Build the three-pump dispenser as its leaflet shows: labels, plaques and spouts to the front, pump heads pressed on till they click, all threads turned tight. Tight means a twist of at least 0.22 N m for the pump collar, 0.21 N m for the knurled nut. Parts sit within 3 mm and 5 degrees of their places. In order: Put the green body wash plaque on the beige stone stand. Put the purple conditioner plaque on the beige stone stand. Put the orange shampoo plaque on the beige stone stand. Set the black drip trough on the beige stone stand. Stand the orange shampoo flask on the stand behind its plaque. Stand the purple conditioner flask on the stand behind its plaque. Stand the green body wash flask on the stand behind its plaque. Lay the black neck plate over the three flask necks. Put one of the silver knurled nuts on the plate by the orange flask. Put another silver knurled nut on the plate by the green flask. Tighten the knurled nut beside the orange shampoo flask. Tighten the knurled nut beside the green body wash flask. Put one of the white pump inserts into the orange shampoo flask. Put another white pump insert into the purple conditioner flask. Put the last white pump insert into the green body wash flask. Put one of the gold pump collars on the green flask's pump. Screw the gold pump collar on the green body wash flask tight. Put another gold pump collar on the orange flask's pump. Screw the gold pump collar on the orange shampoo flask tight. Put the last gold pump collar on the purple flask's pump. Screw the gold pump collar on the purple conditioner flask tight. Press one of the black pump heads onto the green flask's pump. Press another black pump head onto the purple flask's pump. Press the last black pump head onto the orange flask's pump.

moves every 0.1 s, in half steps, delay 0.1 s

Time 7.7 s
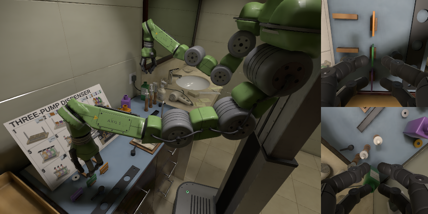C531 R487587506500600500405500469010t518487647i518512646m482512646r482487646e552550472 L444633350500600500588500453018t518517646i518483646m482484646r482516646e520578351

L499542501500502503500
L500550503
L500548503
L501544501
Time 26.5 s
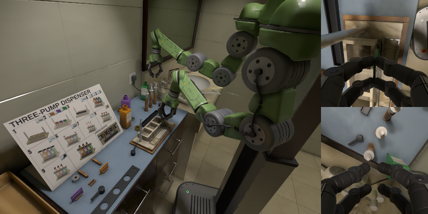C531 R498601524500600500400500497010t518487647i518512646m482512646r482487646e557559479 L517634445478597504586522454000t518507645i518493646m482495644r482505644e565587374

L494518500
L497516500
L500512497
L500504494
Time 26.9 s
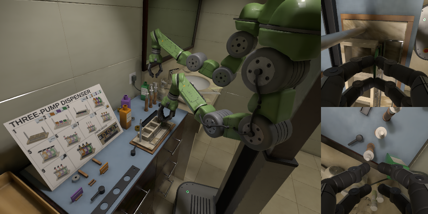C531 R498600524500600500400500497010t518487647i518512646m482512646r482487646e557559479 L516638445478597504586522454000t518507645i518493646m482495644r482505644e565588374

L500502494499500501500
L501506501486498505500
L504510507474496510500
L504510510478498506500
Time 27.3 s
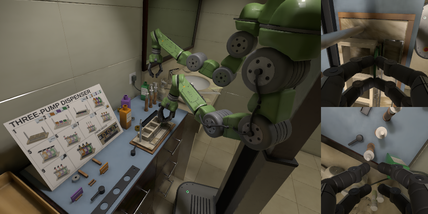C531 R498600524500600500400500497010t518487647i518512646m482512646r482487646e557559479 L516639445476597500586521454000t518507645i518493646m482495644r482505645e564588376

L501510504489500497500
hold
hold
hold
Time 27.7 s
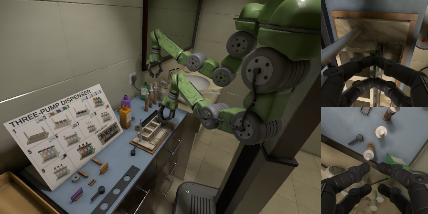C531 R498601524500600500400500497010t518487647i518512646m482512646r482487646e557559479 L516641447476596489587517453000t518507645i518493646m482495644r482505645e563586382

hold
Lt500489495i500517491m500516492r500484492
Lt500496499i500506498m500506498r500494498
Lt500501500i500499500m500499500r500501500
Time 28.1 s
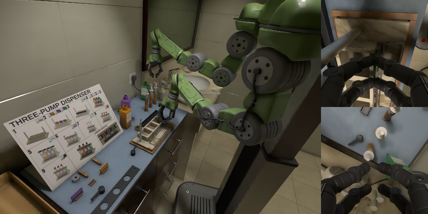C531 R498600524500600500400500497010t518487647i518512646m482512646r482487646e557559479 L516641446476596490587517453000t518507645i518493646m482495645r482505645e563586382

Li500499500
Lt500501499i500498500m500499499r500501499
Lt500502499i500497500m500498499r500502499
Lm500498500
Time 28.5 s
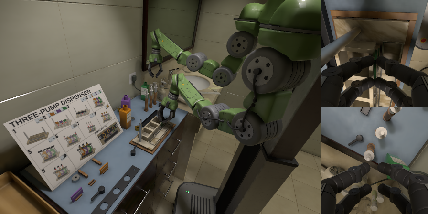C531 R498600524500600500400500497010t518487647i518512646m482512646r482487646e557559479 L516641446476596489587517453002t518510645i518492646m482493645r482507645e563586382

Li500497501r500501500
Li500496501
Lt500499500
Li500496502
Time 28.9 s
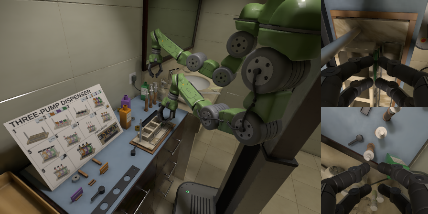C531 R498600524500600500400500497010t518487647i518512646m482512646r482487646e557559479 L516641446476596489587517453004t518511645i518491645m482491645r482509645e563586382

Li500496502
hold
Lt500501500i500495502m500499500r500501500
L499482493t500505501i500490502m500495501r500506501
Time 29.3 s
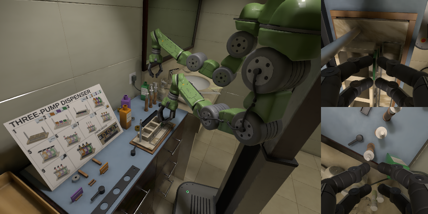C531 R498600524500600500400500497010t518487647i518512646m482512646r482487646e557559479 L516641446476596490586517453004t518510645i518490645m482491645r482509645e563586382

L496454484501500499500t500506501i500489502m500494501r500507501
L489446458502500496500t500505501i500495500m500494501r500506501
L479458424502500496500i500500499m500496501r500504501
L471476402502500496500t500501501i500502500
